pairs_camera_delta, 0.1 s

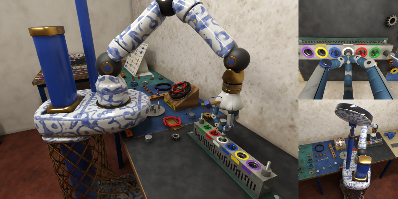R 277 106 653, 3 91 41, 16 -41 90, 5, tips 0 -10 146, 9 5 146, -9 5 146. Base. Camera 509, -4 -91 -41

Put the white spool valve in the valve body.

position x=+1 y=+10 z=+3 grip=-5 thumb thumb_x=+0 thumb_y=+9 thumb_z=-4 index index_x=-14 index_y=-6 index_z=-8 middle middle_x=+15 middle_y=-7 middle_z=-9
